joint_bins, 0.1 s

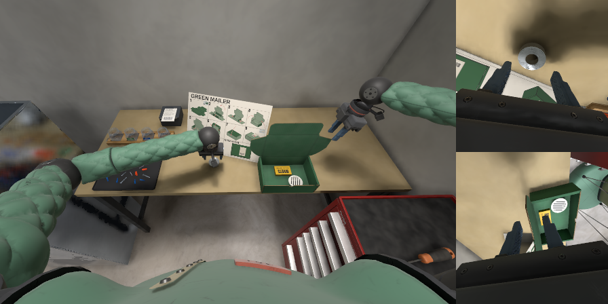R joints 80 78 -95 114 92 -71 -55, 638 -469 242, 0 21 -98, -100 2 0, 36. L joints 50 35 -79 111 42 -84 72, 666 52 64, 24 -1 -97, 3 100 0, 70. Torso joints 889. Base. Head -2 52. Camera 138 -7 791, 61 -2 -79, -4 -100 0

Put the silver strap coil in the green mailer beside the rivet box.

128 128 128 128 128 128 128 83 126 127 126 125 126 131 128 162 128 128 128 128 128 128
